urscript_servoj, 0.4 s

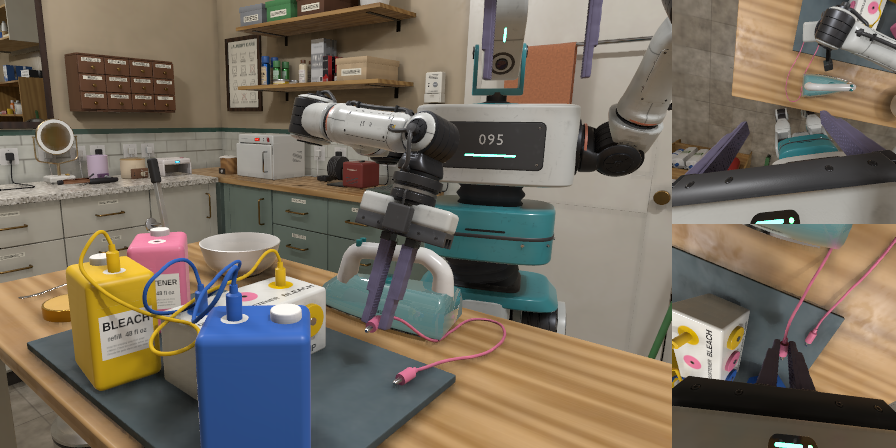R joints 101 15 -101 76 83 -87 68, 586 -105 954, 26 -19 -95, 15 98 -16, 15. L joints 144 15 -96 68 138 -115 62, 366 72 1297, 0 0 -100, 0 -100 0, 128. Torso joints 345. Base. Camera 1211 70 1224, -91 -35 -21, -36 93 1
servoj([1.7552, 0.2608, -1.7564, 1.3185, 1.4548, -1.5229, 1.1846]) # right
rq_move(226) # right
servoj([2.5142, 0.2565, -1.6687, 1.1920, 2.4109, -2.0104, 1.0883]) # left
rq_move(0) # left
set_torso([0.345])
set_base([0.000, 0.000, 0.0000])

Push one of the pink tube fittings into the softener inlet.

servoj([1.8014, 0.1607, -1.7891, 1.1617, 1.4715, -1.6689, 0.6173]) # right
rq_move(255) # right
set_base([0.000, 0.000, -0.0001])
